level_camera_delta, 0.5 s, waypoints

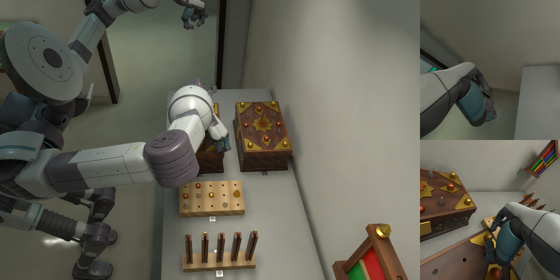R 46 986 847, 0 100 0, 63 0 -78, 15, tips 24 34 133, 26 82 135, 9 56 86. L -53 755 1364, -1 100 0, -72 -1 -69, 10, tips 24 -37 133, 26 -79 135, 9 -54 93. Base. Camera 1130, 2 74 67, 100 -2 0

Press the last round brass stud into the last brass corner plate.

R499478488500500500499t500500500i500501500m500499507 L500500500500500500501t500501500i500500500m500500500 B500500500
